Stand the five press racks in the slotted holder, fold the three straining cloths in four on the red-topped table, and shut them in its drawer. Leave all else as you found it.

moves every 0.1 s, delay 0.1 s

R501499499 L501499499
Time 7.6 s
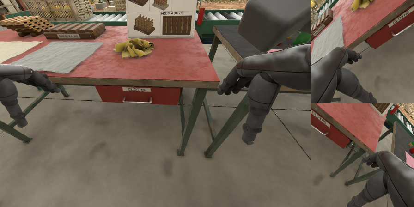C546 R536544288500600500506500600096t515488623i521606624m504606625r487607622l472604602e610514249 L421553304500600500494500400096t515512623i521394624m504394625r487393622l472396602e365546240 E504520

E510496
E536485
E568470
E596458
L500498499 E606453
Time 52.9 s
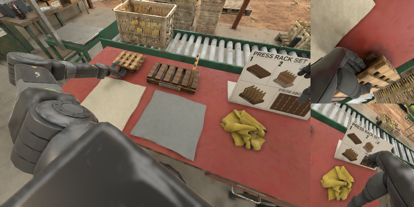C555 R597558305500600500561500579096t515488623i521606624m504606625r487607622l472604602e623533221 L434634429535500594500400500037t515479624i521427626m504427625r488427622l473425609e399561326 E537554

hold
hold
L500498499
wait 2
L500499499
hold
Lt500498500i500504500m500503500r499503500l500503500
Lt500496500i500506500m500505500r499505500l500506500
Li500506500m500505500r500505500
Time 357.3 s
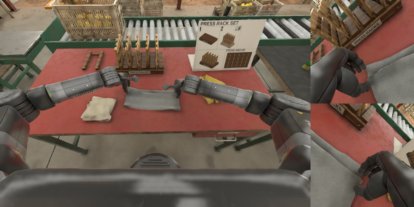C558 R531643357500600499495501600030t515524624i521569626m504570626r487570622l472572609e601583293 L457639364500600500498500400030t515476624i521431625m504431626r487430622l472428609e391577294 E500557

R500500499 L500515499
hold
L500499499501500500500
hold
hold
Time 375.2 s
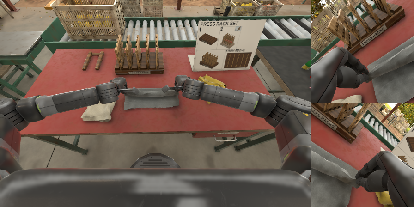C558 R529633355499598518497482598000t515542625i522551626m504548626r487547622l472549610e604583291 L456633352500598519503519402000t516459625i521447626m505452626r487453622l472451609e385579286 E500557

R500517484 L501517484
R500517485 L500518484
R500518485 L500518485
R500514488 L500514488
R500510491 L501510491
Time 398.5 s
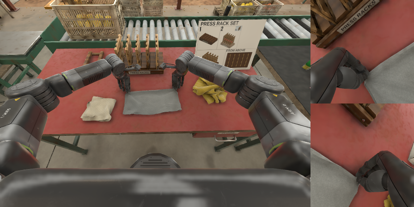C558 R530646371503593462496538593000t516546623i522556626m503549624r487553623l471554610e582577307 L456646366502593463504463407000t516453622i522448626m505449625r487449622l471446610e404576303 E500557

Rt499472502i499517499m502518500r501514499 Lt499530503i499479499m500480500r501486500
Rt499483501i500511499m501510499r501506498l501508499 Lt500519501i499486499m500488499r501490499l502492499
Rt500495500i500505500m500504500r501503499l501503499 Lt500506500i499496500m500495500l501496499
Lt500499500m500499500r500496500
hold
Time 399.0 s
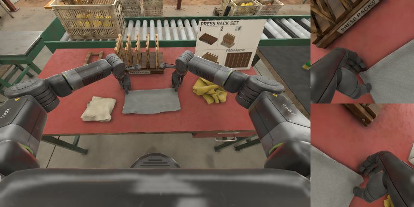C558 R530646371503593462496538593038t515520624i521573625m504573625r487572621l472574609e582577307 L456646366502593463504463407039t515481624i521427625m504426625r488428622l473426609e404576303 E500557

Li500501500m500501500r500499500
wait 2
R500495500501500501500e501495502 L500495501
R500490500502500501500 L499490502501500500500e499493502
R500484501503501501500 L500483502504500500500e495490501
R500480501505501501500 L500479502506499500500
R500477501508500501500 L500478501508500500500
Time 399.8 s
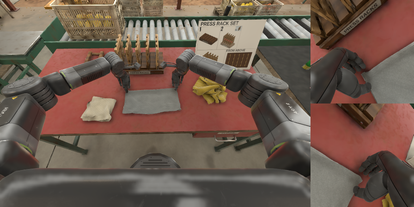C558 R529643371502594465496535593037t515521624i521573625m504573626r487573621l472575609e583575308 L455643367502594465504465407036t515479624i521428625m504427625r488427622l472425609e403574304 E500557

R500478500510500500500 L500478501509500501500
R500482499509500500500 L500482500509500501500
R500486499506500501500 L500486499507500500500
R501493500503500501500 L500492499
R500497500 L501496499501500500500
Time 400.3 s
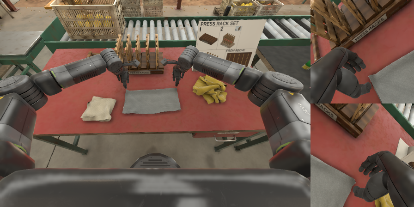C558 R529634372501598478496522597037t515521624i521573625m504573626r487573621l472575609e589572306 L455634369501598478505478403036t515479624i521428625m504427625r488427622l472425609e397571302 E500557

hold
hold
L500499499
R499498498501498500500t500495500i500506500m500506500r500506500l500506500 L501499497500502500500t500506500i500494500m500494500r500494500l500494500
R499498498502495500500t500489500i500511500m500511500r500512500l500512500 L502499493501505500500t500511500i500489500m500489500r500489500l500489500
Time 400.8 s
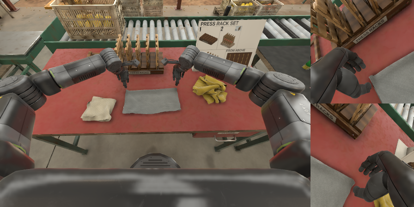C558 R529633373500598479495521598037t515521624i521573625m504573626r487573621l472575609e590572306 L455633369501598479505479402037t515479624i521428625m504427625r488427622l473425609e397571301 E500557

R498498497502490500500t500484500i500516500m500516500r500516500l500516499 L503498487502509500500t500516500i500484500m500484500r500485500l500485500
R497497495503486500500t500483500i500516500m500517500r500517500l500515498 L505497482503514500500t500517500i500483500m500483500r500483500l500485498
R496496494504484501500t500488500i500511500r500511500 L507497480504517499500
R496496494504483501500 L507497480504517499500m500494500
R495497495504482501500 L508497481504517499500l500498499
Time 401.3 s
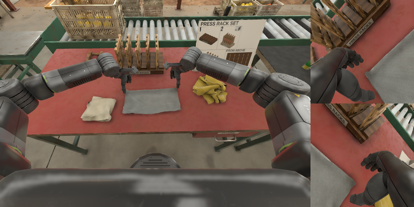C558 R528632371504599485474516595078t515501624i521593626m504594626r487594622l472595607e592572304 L458633362498599484483484403078t515499624i521406626m504406625r488406622l472405607e393571298 E500557

R494498495504483501500 L509497482504517499500e489496492
R492499495504483502500 L509499483504518499500
R492499495503482502500e503497499 L509499484503518498500
R493499495502482502500 L510499485502517498500
R492499496501483502500 L510499485501517498500
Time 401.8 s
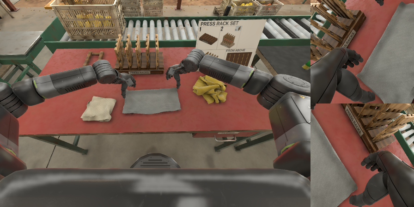C558 R524632369505600492445509583080t515499624i521594626m504595626r487595622l472595607e595572303 L462632354496600492454491412080t515501624i521406626m504406625r488405622l473406607e387570294 E500557

R491500496501483502500 L510500485501518498500
R489499495501482502500 L511500486501518498500
R489500495501482502500 L512500486501518498500
R488500495501482502500 L513500487501517498500
R487501495502482502500 L513500488502517499500
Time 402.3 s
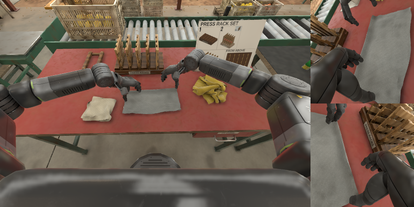C558 R519633368504600495422506563080t515499624i521594626m504595626r487595622l472595607e594572303 L468633347497600495428494430080t515501624i521406626m504406625r488405622l473406607e386569292 E500557

R486501495502482502500 L515500488502518498500
R485501495501483502500 L516501488501518498500
R483501495501482502500 L517501489501518498500
R482501495502482501500 L518501490502518498500
R481502494502482501500 L520501491502517498500e511500510
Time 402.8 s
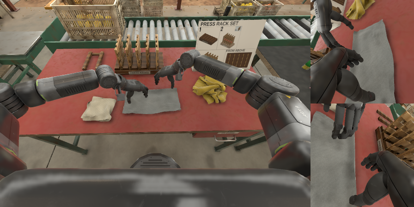C558 R511634366501600499406502535080t515499624i521594626m504595626r487595622l472595607e589575305 L475634341499600498410498456080t515501624i521406626m504406625r488405622l473406607e388570294 E500557

R475503494501482501500 L526504492501517499500
R465506493500482501500 L535506493500518500500
R460510494500483500500e458505512 L539511493500518500500
R464515495500483500500e458505509 L535515495500517500500
R475519496500487500500 L524519497500513500500
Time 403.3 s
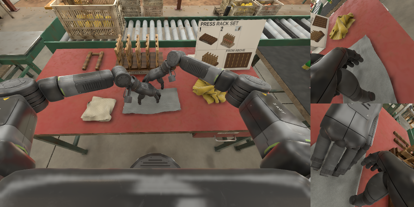C558 R495638363501600500400501504080t515499624i521594626m504595626r487595622l472595607e574578310 L491638338500600500401500486080t515501624i521406626m504406625r488405622l473406607e398573301 E500557

R488522497 L512522498
R498518498501498500500 L503519498
R501509499
L500501499
hold
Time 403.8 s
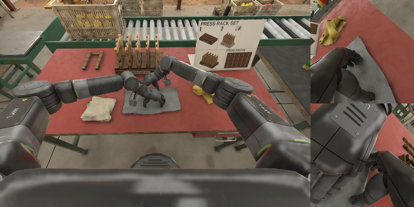C558 R490646363500600500400500495080t515499624i521594626m504595626r487595622l472595607e564582310 L496646337500600500400500495080t515501624i521406626m504406625r488405622l473406607e406578304 E500557

R501499499
hold
R501501499 L500501499
R501502499 L501502499
R500503499 L501503499
R500503499 L500503499
R500503499 L500503499
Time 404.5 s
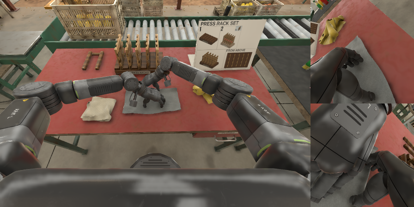C558 R490647363500600500400500495080t515499624i521594626m504595626r487595622l472595607e564582310 L496647337500600500400500495080t515501624i521406626m504406625r488405622l473406607e406579303 E500557

R501503499 L500503499
R501503499 L501503499
R501503499 L500504499
R500503499 L500503499
R500504499 L500504499
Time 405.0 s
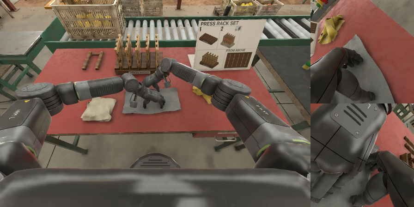C558 R490649363500600500400500495080t515499624i521594626m504595625r487595622l472595607e563583310 L496649338500600500400500495080t515501624i521406626m504406625r488405622l473406607e406580303 E500557

L500504499
R501503499m501500500
Rm501501500
R501503499
Li501500499
hold
R501504499i500501499m500501501 Lm500498501
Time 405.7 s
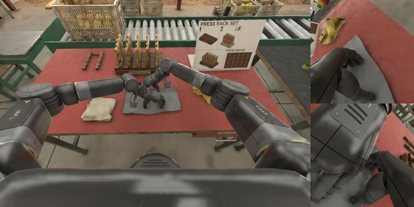C558 R490649363499600501400499495080t515499624i521594626m504594625r487595622l472595607e562584310 L496649338501600500400501495080t515501624i521406625m504406625r488405622l473406607e406580303 E500557

Rt500504500i500498500m500497501r500497500l500498501 Lt500496500i500504500m500503500r500502500l500504501
R501503498t500506500i500495500m500494501r500495500l500496502 Lt500494500i500508501m500505501r500505500l500506502
Ri500494500r500495500 Ll499506501
Rt500506500i500495500r500495500l500496501 L499503499t500494500i500507500m500505500r500505500l499502500
R502504499t500506500i500495500m500495500r500495500l500495501 Lt500494500m500505500r500505500l499500499
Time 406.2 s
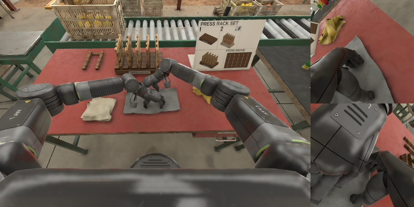C558 R490649363499600501400499495072t515503624i521589625m504591625r487590622l472592608e562584310 L496649338501600500400501495072t515497624i521412625m504409625r488409622l473415610e406580303 E500557

Rt500506500i500494500m500495500r500495500l500493501 Lt500494500i500505500m500505500r500505500l499498499
Rt500506500m500495500r500495500l500494500 Lt500494500i500506500m500505500r500505500l499497498
R502503499t500506500i500495500m500495500r500495500l500495500 Lt500494500i500506500m500505500r500505500l499496498
Rt500506500i500494500m500495500r500495500l500496500 Lt500494500i500506500m500505500r500505500l499493498
Rt500506500r500495500l500495500 Lt500494500i500506500m500505500r500505500l499492498
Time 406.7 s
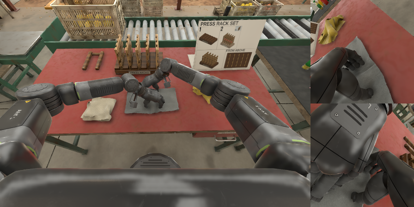C558 R490649363500600501400500495061t515508624i521584625m504585625r487582622l472582609e562584310 L496649338500600500400500495059t515491624i521418625m504416625r488417622l474417611e406580304 E500557

Rt500506500i500495500m500495500r500495500l500495500 Lt500495500r500505500
Rt500506500i500495500r500495500l500495500 Lt501495500i500505500m500504500r500505500
Rm500496501r500495500l500495500 Lt501495500i500505500m500504500r500505500
Rt501505500i500495500m500496500r500495500l500495500 Lm500504500r500505500
R501504499i500495500m500496500r500495500l500495500 L499504499t500496500i500505500m500504500r500505500
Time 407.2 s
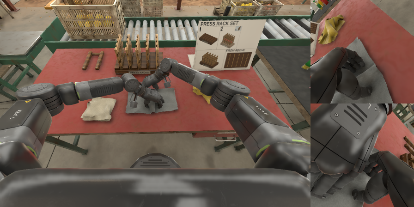C558 R490649363500600501400500495050t514514624i521578625m504579625r487575622l472575609e562584310 L496649338500600500400500495048t515485624i521423625m504422625r488425622l473410609e406580304 E500557

Rt500505500m500496500r500495500l500495500 Lt500496500m500504500r500505500
Ri500495500m500496500r500495500l500495500 Li500504501m500504501r500505500
R502503499m500496500r500495500l500495500 Lt500496501i500504501m500504501r500505500
Rt500505500i500496500m500496500r500495500l500495500 Lt500496500i500504500m500504500r500505500
Ri500496500m500496500r500495500l501495500 L498504498t500496500i500506500m500505500r500505500
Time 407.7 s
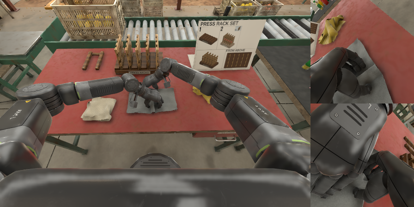C558 R490649363500600500400500495040t514518624i521573625m504573625r487567622l472567609e562584310 L496649338501600500400501495039t515481625i521427626m504428625r488432622l473410609e406580304 E500557

Rt501505500i500496500r500495500l501494500 Lt500495500i500506500m500505500r500505500
Rt501505500i500496500m500496500r500495500l500495500 Li500505500m500505500r500505500
Ri500496500r500495500l500495500 Lt501496500i500506500m500505500r500505500
Rt500505500i500496500m500496500r500495500l500495500 L499503499t501495500i500506500m500505500r500505500
R501504499i500496500r500495500l500495500 Li500506500m500505500r500505500
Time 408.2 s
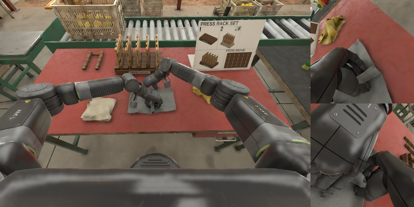C558 R490649363500600500400500495030t515523624i521568625m504568625r487559622l472559609e562584310 L496649338500600500400500495027t515476625i521434626m504435625r488440622l472410609e406580304 E500557

Rt500505500i500496500m500496500r500495500l500495500 L499504499t500495500i500506500m500505500r500505500
Rt500505500i500496500m500497501r500495500l500495500 Lt500495500i500506500m500505500r500506500
R502503499t500505500i500496500m500497501r500494500l500494500 Lt500495500i500506500m500505500r500506500
Rt500505500i500496500m500496500r500494500 Lt500495500i500506500m500505500r500506500
Rt500506500i500496500m500495500r500494500 Lt500495500i500506500m500505500r500506500
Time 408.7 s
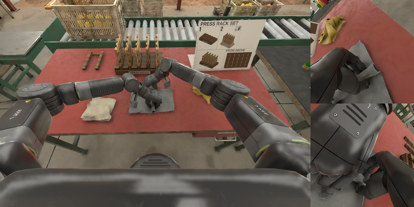C558 R490649363500600501400500495020t515528624i521563625m504563625r487551622l472551610e562584310 L496648338500600500400500495012t515470625i521443626m504442625r488448622l472410609e406580304 E500557

Rt500506500i500495500m500495500 Lt500494500i500506500m500505500
Rt500506500i500495500m500496500 Lt500494500i500507499m500505500
Rt500506500i500495500m500495500 L498504498t500492499i500508498m500505500r500501499
Rt500507500i500494500m500495500 Lt500497499m500506500
Rt500507500i500494500m500495500 L499503499t501488497i499507498m500503499
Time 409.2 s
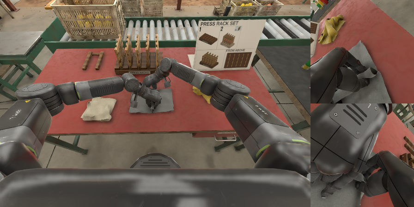C558 R490649363500600501400500495009t515533625i521557626m504556625r487547622l472549609e562584310 L496648338500600500400500495003t514467626i522450626m504448626r488452622l472410609e406580304 E500557

Rt500503499i500493499m500494499 Lt503471489i498515494m500507496l500501500
R501504498i500492498m500494499 Lt506456477i497522488m501511493l500502501
Ri500492498m500493499 L499504499t508452472i498526486m501512492l500502501
R502503499m500493499 Ll500503501
Rt501514497i499495498m500497498 Lt507454473l500501500
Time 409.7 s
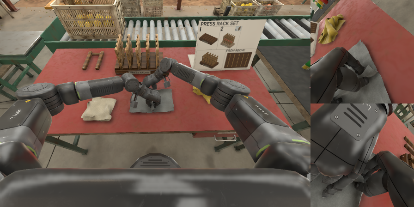C558 R490648363500600501400500495005t515531625i522551626m504552626r487547622l472549609e562584310 L496649338500600500400500495000t514464625i520451625m505449626r488452622l472411609e407580304 E500557

Rt503532488i498486493m501493495
R502504499t506546477i497478489m502489493
Rt506548472i496474486m502486492 L499503498
Rt505546473i495475487 Lm503513493
Ri496474486
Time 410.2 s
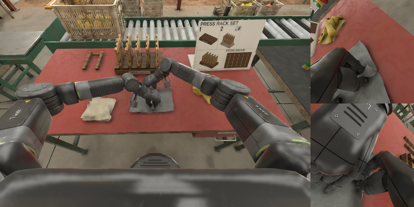C558 R490649363500600501400500495001t516536625i522552626m504552626r487547622l472549609e562584310 L496648338500600500400500495000t514464625i521450626m502449625r488453622l472415610e406580304 E500557

R501503499i497473486
L499504498
hold
Rt507546473
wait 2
R501499499 L499499498
R501494499 L498494498
R500487499 L497487498
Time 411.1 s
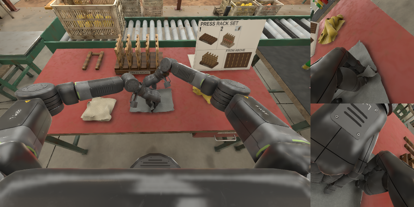C558 R490648363500600500400500495001t515536625i521552626m501552626r487546622l472549609e562584310 L496648338500600500400500495000t514463624i521450626m501450625r488453621l472415610e406580304 E500557

R500480499r500501500 L496480498
R500477499 L496477498
R499476499499501500500 L496476499
R499477499i497471485 L496478499500501500500
R499478499m504486493 L497478499
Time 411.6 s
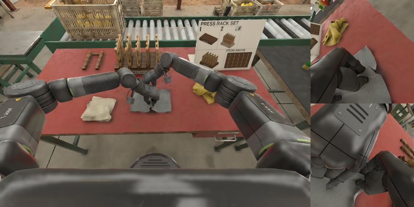C558 R490639363500600500400500495000t515537625i521553626m501551625r487547622l472549609e565580311 L493640337500600500400500495000t514463624i521450626m502450625r488453621l472415610e403576303 E500557

R500482499 L497482499
R500486499 L498486499
hold
R500496499m502485492
hold
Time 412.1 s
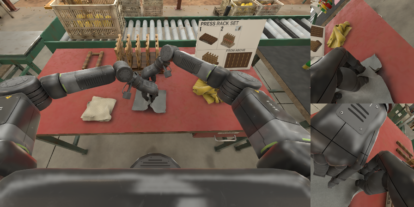C558 R489632362500600499400500496000t516537625i521553626m503552626r487547622l472549609e567577312 L492632337500600500400500495000t514463624i521450626m502450625r488453621l472415610e401572303 E500557

hold
hold
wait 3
R500493499 L500493498
R498486499e501491503 L498486498e496490501
R496478499e500487504 L494477499
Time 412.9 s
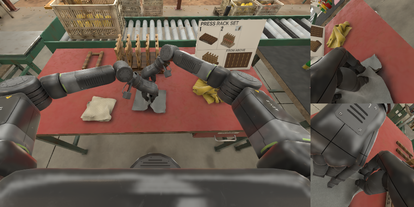C558 R489631362500600499400500495001t516537625i521553626m505552626r487547622l472549609e567576312 L492631337500600500400500496000t514463624i521450626m502450625r488453621l472415610e400572303 E500557

R493474499e498486504 L491473499
R491472499501499500500 L489472499500499500500
R489474498 L488474498
R487476498 L486475498
R486478498 L485477498
